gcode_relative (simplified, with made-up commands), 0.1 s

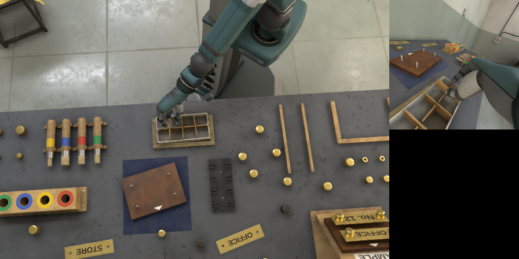R -21 -531 67, 25 -40 -88, -60 -78 18, 6, tips 15 32 124, 15 62 125, 6 43 74. Base. Camera 231 -770 1207, -14 23 -96, 83 56 1

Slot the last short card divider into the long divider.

G91 G1 X0.8 Y1.5 Z0.6 A1.6 B2.7 C2.8 S6.1
